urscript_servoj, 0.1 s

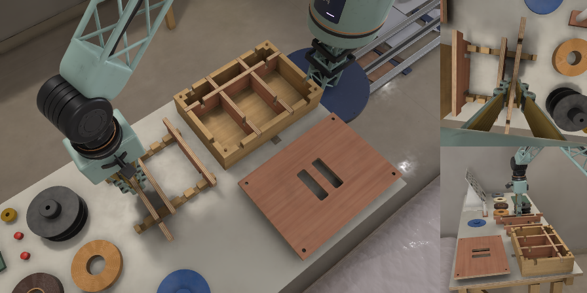R joints -12 62 61 0 58 -78, 1022 211 888, 0 0 -100, 100 0 0, 11. Torso joints 147. Camera 997 595 1659, -24 -39 -89, -81 59 -4
servoj([-0.2105, 1.0805, 1.0581, -0.0017, 1.0063, -1.3641])
rq_move(238)
set_torso([0.147])

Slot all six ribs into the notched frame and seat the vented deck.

rq_move(255)
